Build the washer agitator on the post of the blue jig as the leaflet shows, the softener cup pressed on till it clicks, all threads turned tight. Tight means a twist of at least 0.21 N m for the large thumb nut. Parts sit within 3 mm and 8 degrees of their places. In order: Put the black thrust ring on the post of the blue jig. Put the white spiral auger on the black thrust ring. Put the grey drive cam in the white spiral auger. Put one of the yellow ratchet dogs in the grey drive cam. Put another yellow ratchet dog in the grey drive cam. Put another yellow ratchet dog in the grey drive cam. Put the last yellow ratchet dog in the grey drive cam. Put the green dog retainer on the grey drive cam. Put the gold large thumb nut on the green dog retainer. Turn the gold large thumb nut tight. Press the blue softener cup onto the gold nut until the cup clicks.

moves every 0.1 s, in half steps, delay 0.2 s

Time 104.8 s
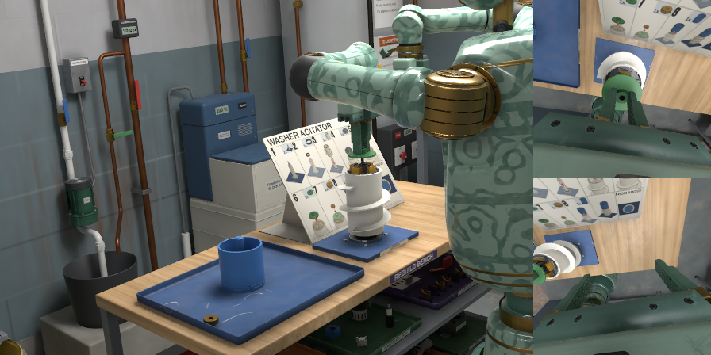C515 R593581698500600500563500578110e664529697 L551599651500600500572500569020e520542586

hold
hold
hold
L501518497
L501534497
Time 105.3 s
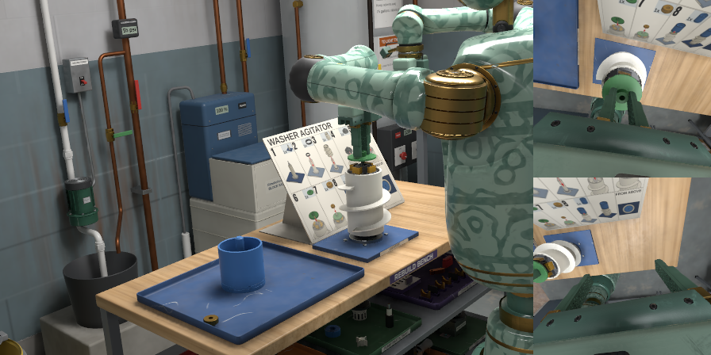C515 R593581698500600500563500578110e665529697 L551601651500600501572500569020e520544586

L499526498
L499508498500500500514
hold
hold
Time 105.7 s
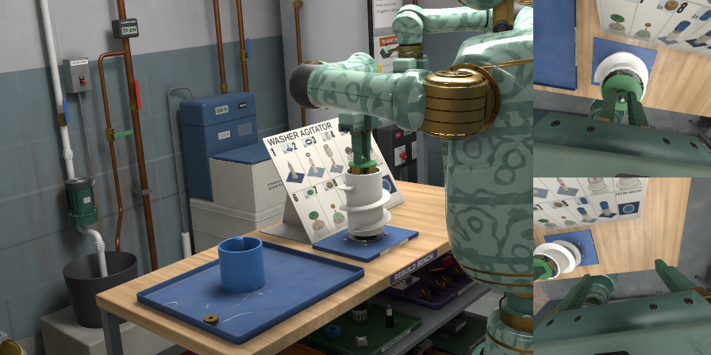C515 R593581698500600500563500578110e664529697 L551605651500600500572500569020e520546586

hold
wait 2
L500484500
L498464497
L485450481500490500500
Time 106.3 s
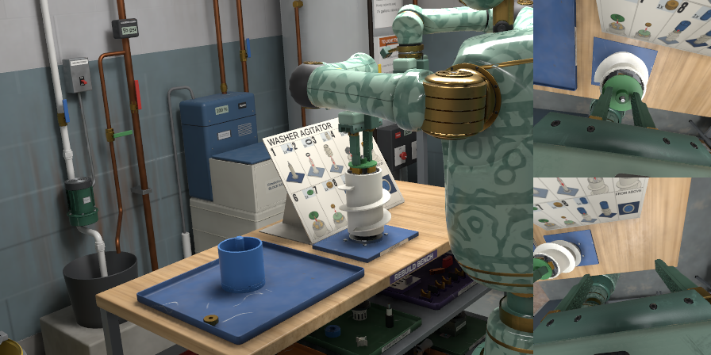C515 R593581698500600500563500578110e664529697 L551605651500600500572500569034e520547586

L467448461500478500500
L447468442500470500500
L430492429500466500503
L428510424499464498500
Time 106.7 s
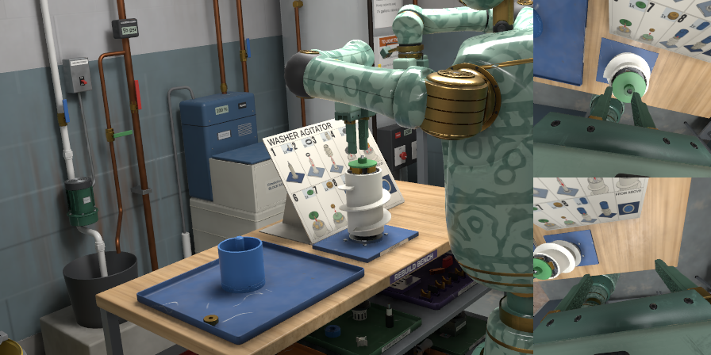C515 R593581698500600500563500578110e664529697 L547596647499600501567500575034e517540581

L428518421497464499500
L429526423498464501500
L428530424498462501503e463506418
L430534424499462498500e469506416
